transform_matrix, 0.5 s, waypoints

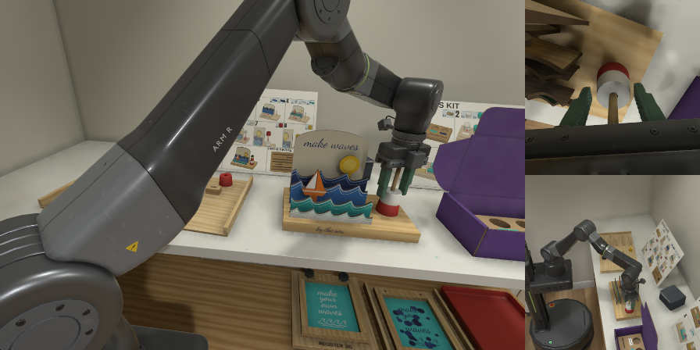R 511 -494 87, 0 0 -100, 41 -91 -1, 55. Base. Camera -99 -218 377, 91 7 -41, 10 -99 5
matrix: 0.913 0.408 -0.005 0.511 0.408 -0.913 0.004 -0.494 -0.002 -0.006 -1.000 0.087; gripper: 0.055
base: 0.000 0.000 0.000

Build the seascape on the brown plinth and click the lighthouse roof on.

matrix: 0.913 0.408 -0.003 0.507 0.408 -0.913 0.003 -0.486 -0.002 -0.004 -1.000 0.211
